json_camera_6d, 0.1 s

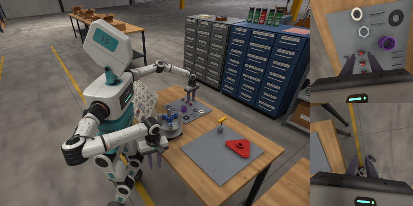R 1 310 904, 5 83 56, -96 19 -20, 30. L 334 -20 1701, 5 83 56, -84 33 -43, 49. Base. Camera 1789, -5 -83 -56
{"right": {"position": [0.001, 0.310, 0.904], "rotation": [0.267, 0.526, -0.807, -0.962, 0.189, -0.196], "gripper": 0.030}, "left": {"position": [0.334, -0.020, 1.701], "rotation": [0.545, 0.446, -0.710, -0.837, 0.335, -0.432], "gripper": 0.049}, "base": [0.000, 0.000, 0.000]}

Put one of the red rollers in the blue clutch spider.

{"right": {"position": [0.001, 0.310, 0.904], "rotation": [0.267, 0.526, -0.807, -0.962, 0.189, -0.196], "gripper": 0.030}, "left": {"position": [0.335, -0.003, 1.714], "rotation": [0.547, 0.445, -0.709, -0.836, 0.336, -0.434], "gripper": 0.049}, "base": [0.000, 0.000, 0.000]}
